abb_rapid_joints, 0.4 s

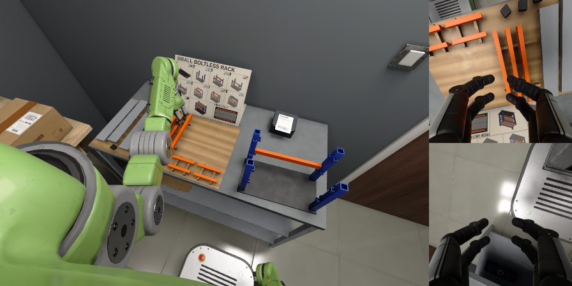R joints -20 -10 -9 52 151 45 95, 158 -220 517, -1 -21 -98, -31 93 -19, 40, tips 18 -28 147, 18 28 147, -18 28 147, -18 -28 147. L joints 20 24 48 33 132 131 7, 590 389 989, 0 0 -100, 26 97 0, 21, tips 18 18 147, 18 -18 147, -18 -19 147, -18 18 147. Torso joints 789. Base. Head 20 55. Camera 101 25 1625, 54 20 -82, 34 -94 0
T_ROB_R: MoveAbsJ [-20.1,-10.2,-8.8,51.7,150.6,44.9,94.8], vmax, fine, tool0;
T_ROB_R: g_MoveTo 39.7;
T_ROB_R: Set_thumb [18.4,-27.9,146.7];
T_ROB_R: Set_index [18.4,27.8,146.9];
T_ROB_R: Set_middle [-18.4,27.8,146.9];
T_ROB_R: Set_ring [-18.4,-27.8,146.9];
T_ROB_L: MoveAbsJ [20.5,23.7,47.9,32.6,132.0,131.3,6.6], vmax, fine, tool0;
T_ROB_L: g_MoveTo 20.6;
T_ROB_L: Set_thumb [18.5,18.1,146.7];
T_ROB_L: Set_index [18.4,-18.4,146.8];
T_ROB_L: Set_middle [-18.4,-18.5,146.7];
T_ROB_L: Set_ring [-18.4,18.3,146.6];
Set_torso [789.0];
Set_base [0.0,0.0,0.0];
Set_head [19.9,54.9];

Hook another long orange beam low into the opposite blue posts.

T_ROB_R: MoveAbsJ [-20.0,-10.1,-8.8,51.6,150.6,44.9,94.7], vmax, fine, tool0;
T_ROB_R: g_MoveTo 39.8;
T_ROB_R: Set_thumb [18.4,-28.2,147.2];
T_ROB_R: Set_index [18.4,28.1,147.0];
T_ROB_R: Set_middle [-18.4,28.1,147.0];
T_ROB_R: Set_ring [-18.4,-28.1,147.0];
T_ROB_L: MoveAbsJ [28.7,28.4,37.6,33.6,137.0,123.9,17.1], vmax, fine, tool0;
T_ROB_L: g_MoveTo 20.9;
T_ROB_L: Set_thumb [18.5,17.7,146.1];
T_ROB_L: Set_index [18.4,-18.6,147.0];
T_ROB_L: Set_middle [-18.4,-18.8,146.8];
T_ROB_L: Set_ring [-18.4,18.6,146.7];
Set_base [-0.1,0.1,0.0];
